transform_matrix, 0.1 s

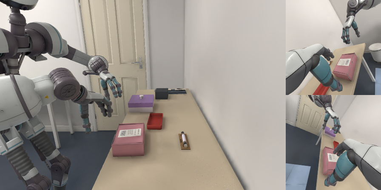R 553 -153 976, 4 17 -99, 21 96 17, 104, tips 21 -4 154, 30 120 155, 6 121 155. L 501 134 994, 30 -22 -93, -74 56 -37, 105, tips 22 5 153, 34 -121 155, 9 -121 155. Base. Camera 932 -795 1295, -25 92 -29, 97 24 -6
right matrix: -0.977 0.210 0.038 0.553 0.213 0.963 0.166 -0.153 -0.002 0.171 -0.985 0.976; gripper: 0.104; thumb: 0.021 -0.004 0.154; index: 0.030 0.120 0.155; middle: 0.006 0.121 0.155
left matrix: -0.601 -0.742 0.296 0.501 -0.799 0.558 -0.222 0.134 0.000 -0.371 -0.929 0.994; gripper: 0.105; thumb: 0.022 0.005 0.153; index: 0.034 -0.121 0.155; middle: 0.009 -0.121 0.155
base: 0.000 0.000 0.000

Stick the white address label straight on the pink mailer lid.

right matrix: -0.977 0.210 0.037 0.552 0.213 0.963 0.165 -0.153 -0.001 0.169 -0.986 0.976; gripper: 0.119; thumb: 0.021 -0.014 0.152; index: 0.030 0.129 0.154; middle: 0.006 0.130 0.155
left matrix: -0.601 -0.743 0.295 0.501 -0.799 0.559 -0.222 0.134 0.000 -0.370 -0.929 0.994; gripper: 0.119; thumb: 0.022 0.014 0.152; index: 0.034 -0.127 0.155; middle: 0.009 -0.130 0.155
